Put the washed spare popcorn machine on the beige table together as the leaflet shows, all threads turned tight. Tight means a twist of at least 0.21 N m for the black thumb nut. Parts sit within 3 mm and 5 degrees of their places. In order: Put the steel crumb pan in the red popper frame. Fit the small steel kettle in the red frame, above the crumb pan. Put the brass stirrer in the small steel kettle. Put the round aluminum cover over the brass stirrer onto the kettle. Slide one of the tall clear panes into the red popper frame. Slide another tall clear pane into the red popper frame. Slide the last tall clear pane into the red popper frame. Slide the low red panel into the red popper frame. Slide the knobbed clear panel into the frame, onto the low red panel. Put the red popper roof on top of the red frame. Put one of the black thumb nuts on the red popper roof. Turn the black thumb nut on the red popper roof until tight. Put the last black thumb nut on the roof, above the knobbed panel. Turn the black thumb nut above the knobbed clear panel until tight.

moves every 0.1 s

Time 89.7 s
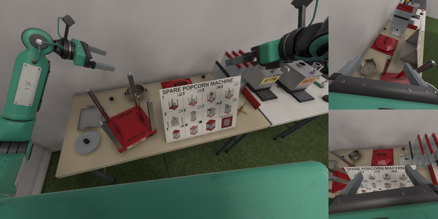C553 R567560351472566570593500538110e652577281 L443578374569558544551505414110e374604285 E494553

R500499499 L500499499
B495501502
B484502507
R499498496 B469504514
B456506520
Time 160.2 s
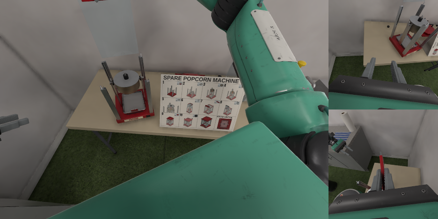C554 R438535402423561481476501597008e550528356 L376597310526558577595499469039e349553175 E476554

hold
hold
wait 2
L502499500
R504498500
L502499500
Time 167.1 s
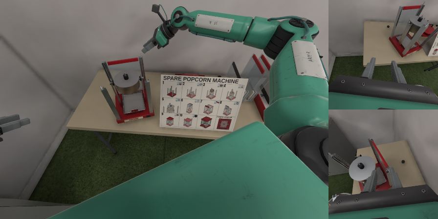C554 R479585405422562510512500599032e600547350 L376598310526558577595499469039e348553176 E476554

R556503501500516500500
R557503501500516500500
R558504501500516500500
R557503502500516500500
R557503502500517499500
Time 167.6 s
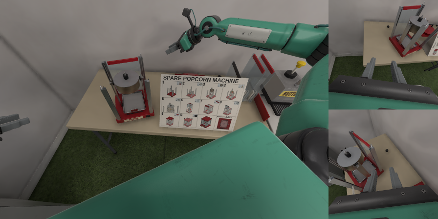C554 R507587406427561530539500592032e624546334 L376597310526558577595499469039e348553176 E476554

R556503501500517499500
R557504500500516500500
R557503501500516500500
R557503501500516500500
R557503501500516500500
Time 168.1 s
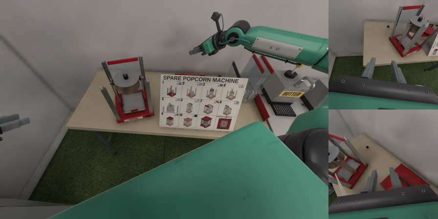C554 R540589407442562553567500574032e640551315 L376597310526558577595499469039e348553177 E476554

R558504500500516500500
R558504500499517500500
R557503500500517499500
R557502501500516499500e512510470
R558503500500516500500e511512471 Le499499502
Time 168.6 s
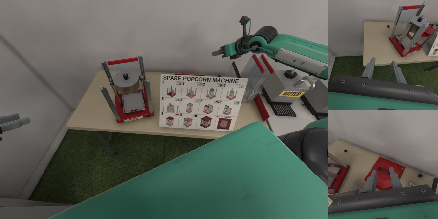C554 R572591408461562568587500550032e650556297 L376597310526558577595499469039e348553177 E476554

R558503500500517500500e509510473
R559503500500517500500e507509475
R559504499500517500500
R558503499500516500500
R558503499500516499500
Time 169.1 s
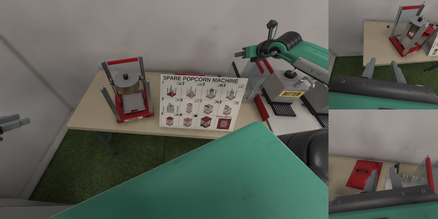C554 R603594408483562577598501521032e654561283 L376598311526558577595499469039e348553177 E476554

R559503499500517499500
R558503498500517500500e502507486
R551502498500515500500
R541502498500512500500
R524501498500507499500 L500499499
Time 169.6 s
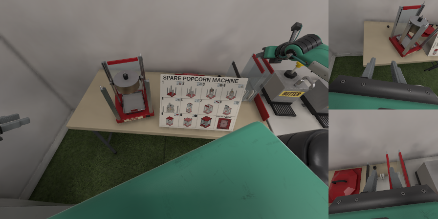C554 R631596407505562578600501493032e655563276 L376597311526558577595499469039e347553177 E476554

hold
R500498499
hold
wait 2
R499499499
R498499499
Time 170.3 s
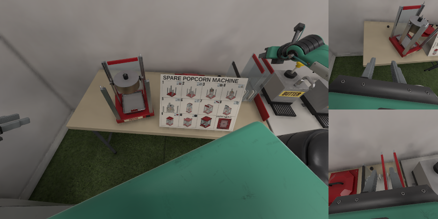C554 R633596407507562578600500491032e655563275 L376597311526558577595499469039e347553177 E476554

hold
hold
hold
R501507506501500501500
R502515513
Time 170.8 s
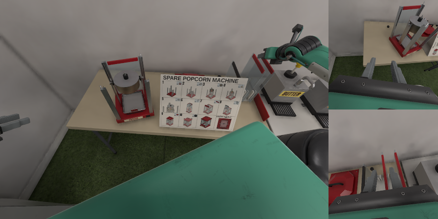C554 R633597408507562578600500491032e655563276 L376597311526558577595499469039e348553177 E476554

R502518515
R501517512
R501516506
R500515502
R501510500
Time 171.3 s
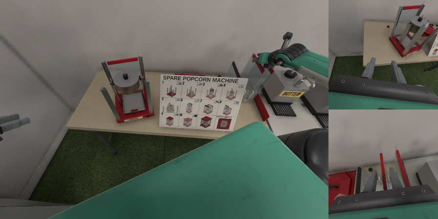C554 R634607414506562578600501491032e654561282 L376597311526558577595499469039e348553177 E476554

R501506500
hold
hold
R499498498500500500468
hold
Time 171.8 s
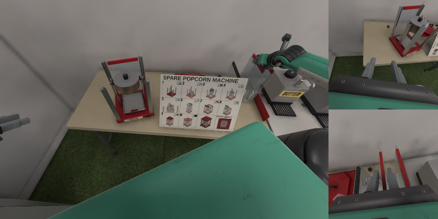C554 R634609414506562578600501491021e654561282 L376597311526558577595499469039e348553177 E476554

R500499499
hold
hold
hold
R500486499e500503499
R500472499e500505498
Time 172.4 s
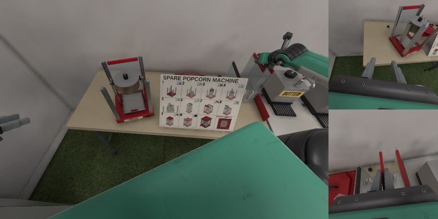C554 R634605414506562578600501491008e654561282 L376597310526558577595499469039e347553177 E476554

R500463499
R500462498
R498460498
R496459498501499500500
R487456498
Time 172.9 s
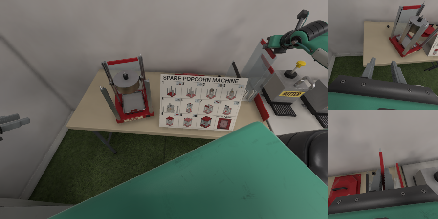C554 R633587414506562578600501492008e654561282 L376597311526558577595499469039e347553177 E476554

R478454496501499500500
R472452495501499500500e497499513
R471451495501498500500
R471451495500498500500
R468454494500498500500
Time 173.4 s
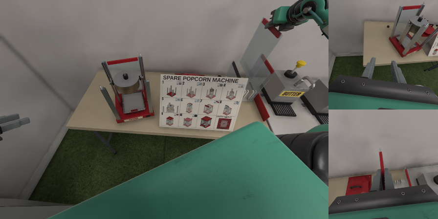C554 R618560412504562578600501495008e652559289 L376597311526558577595499469039e347553177 E476554

R463459493501498500500
R458463492501497500500
R456466492501497500500
R454468492500497500500
R452473492500497500500
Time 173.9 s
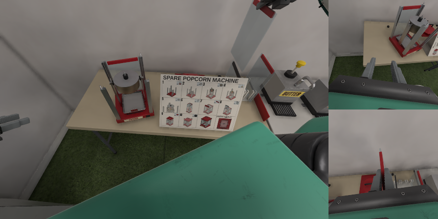C554 R597543409500562579600501499008e648553301 L376597310526558577595499469039e348553177 E476554

R450480492501497500500
R448487491501497500500
R447493491500496500500e485485524
R446495491500496500500e483482525
R445495490500497500500
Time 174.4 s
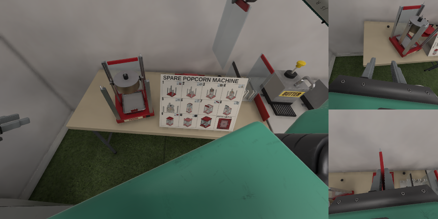C554 R566537404495562579600501506008e640545315 L376597310526558577595499469039e348553177 E476554

R445496490500497500500
R446496490500496500500
R446496490500496500500
R445495490500496500500e470481528
R445495490500496500500e468478526
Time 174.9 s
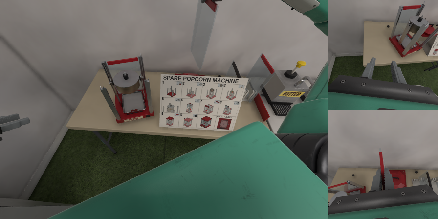C554 R536535400490562578599500513008e626536330 L376597310526558577595499469039e348553176 E476554

R446494490501497500500
R446495490501497500500
R446496491500496501500
R446496491500496501500e458484522
R447495490500497500500e457482519
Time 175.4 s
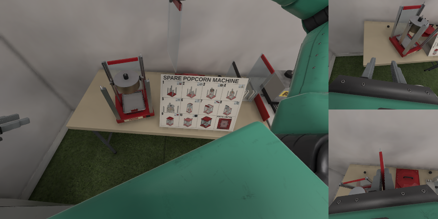C554 R507534395485561577598501518008e606526343 L376597310526558577595499469039e348553176 E476554

R446495490500497500500e454483518
R446495490500496500500e453486516
R450496491501496500500e456489513
R456497492501497500500e460492510
R469502493500498500500e471496507
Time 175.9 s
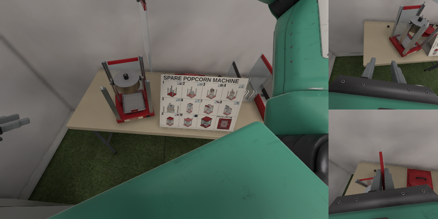C554 R479532391481561577597500524008e582519350 L376597310526558577595499469039e348553176 E476554

R482508495e483501505
R493507498500499500500
R498504499
R500501499
hold
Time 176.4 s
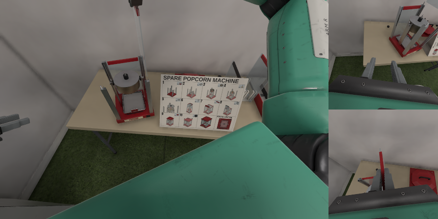C554 R475535390480562576597500525008e577519352 L376597310526558577595499469039e348553176 E476554

hold
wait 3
R503498499
R504498499
hold
R503499499
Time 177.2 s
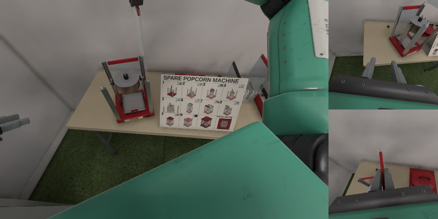C554 R476535390480562576597500525008e578519352 L376597310526558577595499469039e348553176 E476554

hold
hold
hold
R501501500
R501503501
R501504501
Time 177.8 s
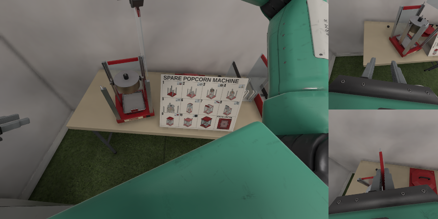C554 R476536391480561576597500525008e578520352 L376597310526558577595499469039e348553176 E476554

R501504501
R501504501
R502505500
R502505499
R502504499
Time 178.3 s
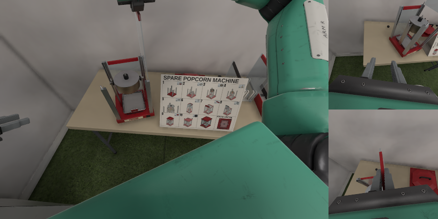C554 R476539392480561576597500525008e578521352 L376597310526558577595499469039e348553176 E476554

R501503500500501501500
R501504499
R502504499500500500500
R502503499
R502501499
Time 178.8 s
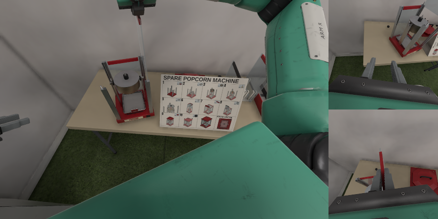C554 R476542392480561576597501524008e578522353 L376597310526558577595499469039e348553176 E476554

hold
hold
hold
R501516499
R501534499e501514504
R502542500e501516504
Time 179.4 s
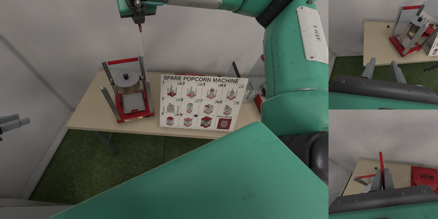C554 R476550392480561577597501524008e579526354 L376597310526558577595499469039e348553176 E476554

R502541499
R502541498
R502540498
R502540499
R502540499e497519504
